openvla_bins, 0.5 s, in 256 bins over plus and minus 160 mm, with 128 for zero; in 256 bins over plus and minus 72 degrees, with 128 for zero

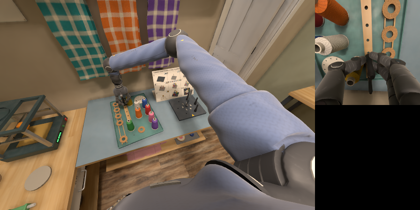R -297 -23 939, 0 68 73, -96 21 -20, 6, tips 0 -15 175, 15 13 177, -15 15 177. Base. Camera 764, 0 -68 -73

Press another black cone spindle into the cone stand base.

171 66 103 128 131 131 0 128 133 125 128 123 126 128 123 126 128 128 128
